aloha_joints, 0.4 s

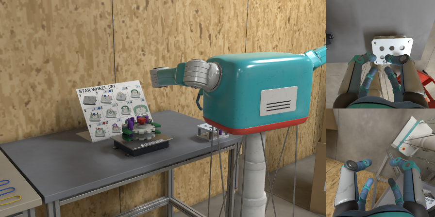R joints 53 102 -70 137 85 -67 -29, 280 -402 1002, 0 -1 -100, 20 98 -1, 56, tips 0 -35 123, 34 0 123, 0 35 123, -34 0 123. L joints 78 20 -68 96 -101 95 51, 387 -1 1017, -1 0 -100, 80 -60 -1, 30, tips 0 22 123, 22 0 123, 0 -22 123, -22 0 123. Torso joints 539. Base. Camera -1126 1016 1494, 86 -44 -25, -45 -89 0
[1.355, 0.354, -1.191, 1.667, -1.755, 1.655, 0.893, 0.24, 0.000, 0.022, 0.123, 0.022, 0.000, 0.123, 0.000, -0.022, 0.123, -0.022, 0.000, 0.123, 0.920, 1.782, -1.228, 2.390, 1.492, -1.176, -0.501, 0.44, 0.000, -0.035, 0.123, 0.034, 0.000, 0.123, 0.000, 0.035, 0.123, -0.034, 0.000, 0.123, 0.539, 0.000, 0.000, 0.000]

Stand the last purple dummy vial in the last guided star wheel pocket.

[1.426, 0.118, -1.236, 1.446, -1.762, 1.606, 0.677, 0.24, 0.000, 0.022, 0.123, 0.021, 0.000, 0.123, 0.000, -0.022, 0.123, -0.022, 0.000, 0.123, 0.921, 1.780, -1.228, 2.391, 1.492, -1.177, -0.500, 0.44, 0.000, -0.035, 0.123, 0.035, 0.000, 0.123, 0.000, 0.034, 0.123, -0.034, 0.000, 0.124, 0.539, 0.000, 0.000, 0.000]
